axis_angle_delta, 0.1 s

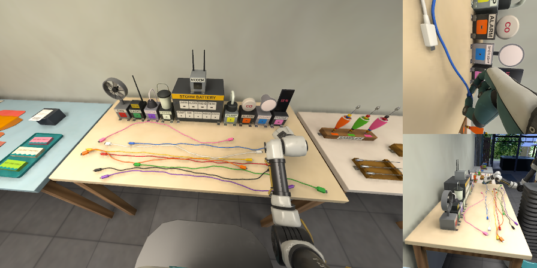R 569 -389 44, 30 -67 -68, 91 40 0, 2, tips 18 34 106, 18 58 108, 6 45 62, -10 42 56, -22 42 51. Base. Camera 94 3 582, 67 6 -74, 8 -100 -1

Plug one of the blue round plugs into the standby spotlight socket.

position: 0.6 1.0 0.4; rotation: 0.01 0.00 1.00 11.0; gripper: 0.0; thumb: 0.1 1.6 -0.9; index: 0.3 -1.5 -1.0; middle: 0.0 0.0 0.1; ring: 0.0 0.1 0.0; little: 0.0 0.0 0.0
